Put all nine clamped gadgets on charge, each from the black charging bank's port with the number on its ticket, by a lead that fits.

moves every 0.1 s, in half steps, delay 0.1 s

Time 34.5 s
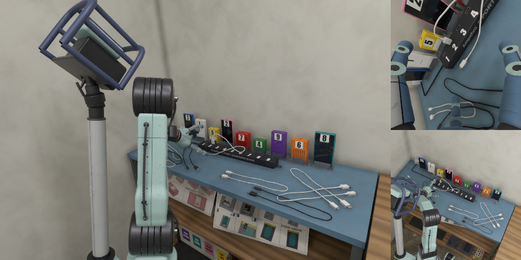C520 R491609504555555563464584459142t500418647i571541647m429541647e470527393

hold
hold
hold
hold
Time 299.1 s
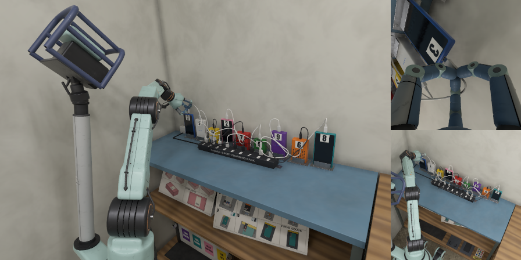C520 R481584580554564555539423550002t500493630i508505632m491504632e446551459

R501514501
hold
hold
hold
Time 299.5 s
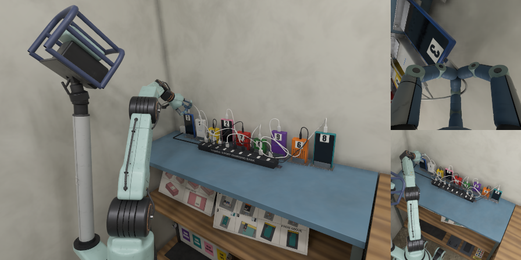C520 R481585580554564555539423550002t500494630i508506632m491505633e446551459

R501502501
R501494501
R500494500
R497496497
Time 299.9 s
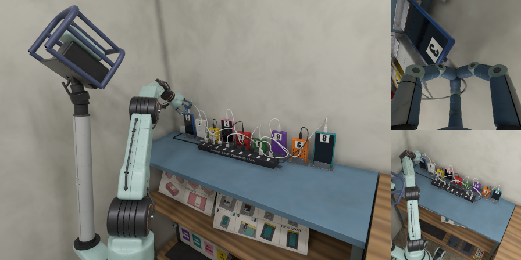C520 R481584580554564554540424551001t500493631i508505632m491504632e446551459

hold
hold
R500504500
R500508500
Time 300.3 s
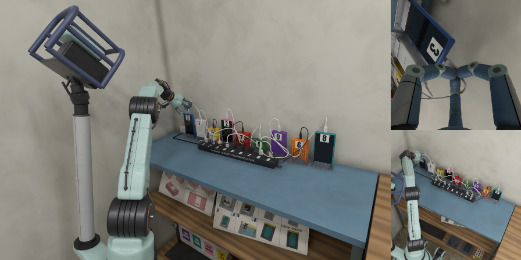C520 R481584579554564554540423551001t500493631i508505632m491504632e446551459

R500510500
R500514500
hold
R501512501
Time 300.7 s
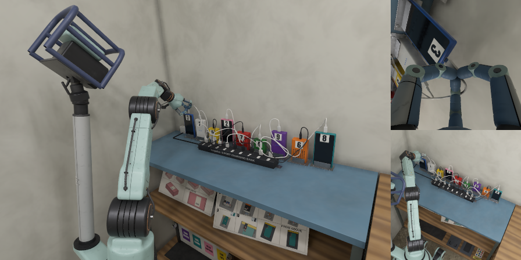C520 R481585579554564555539423550002t500493630i508506632m491505633e446550459

hold
hold
R501516501t500503498i493494495m509496494
R501520501t500506497i489492492m513493491
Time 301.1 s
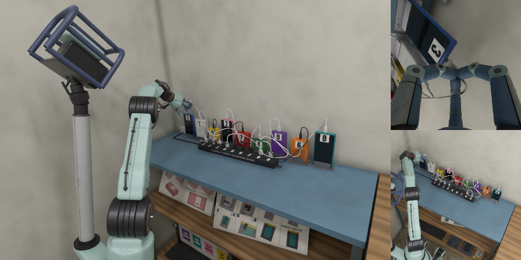C520 R481585579554564555539423550002t500494630i508507631m491505633e446550458

R501524504t500506496m513493490
R501528504i489491492
R501532504m514492490
R503534506
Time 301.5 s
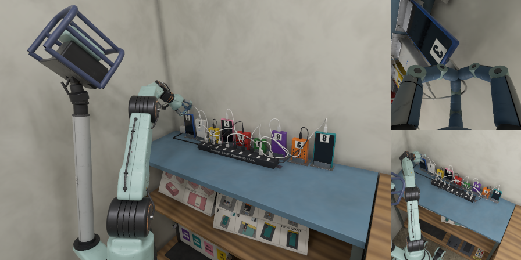C520 R481586579554563555539423550001t500496629i507508631m490506633e446550458

hold
R501524507
R501518507
R501510507
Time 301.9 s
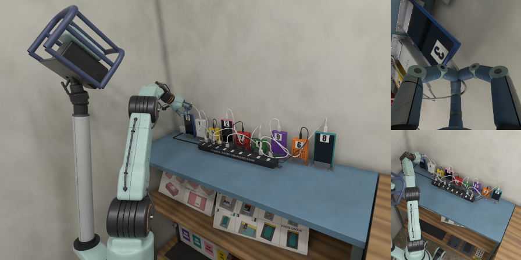C520 R481587579554563555539423550001t500496629i507508631m490505633e446550458

R500504506
R501500504
R500498503
R500498503
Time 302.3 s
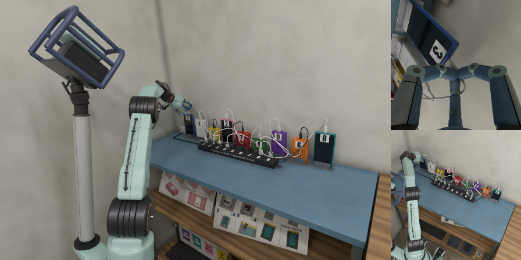C520 R481586579554564555540423551000t500495630i507506632m490504633e446550458

hold
R500498500
hold
hold
